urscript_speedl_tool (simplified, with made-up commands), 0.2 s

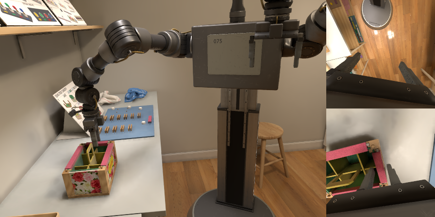R -323 456 897, 0 100 0, -4 0 100, 36. L 323 137 707, 0 100 0, 91 0 -41, 110. Base. Camera 576, -3 34 94, 100 8 0

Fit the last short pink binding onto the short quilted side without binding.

right: speedl(in_tool([-0.016, 0.034, -0.078, 0.00, 0.00, 0.04]), a=5)
right: rq_move(172)
left: speedl(in_tool([0.000, 0.000, 0.000, 0.00, 0.00, 0.00]), a=5)
left: rq_move(0)
set_base([0.000, 0.000, 0.00])
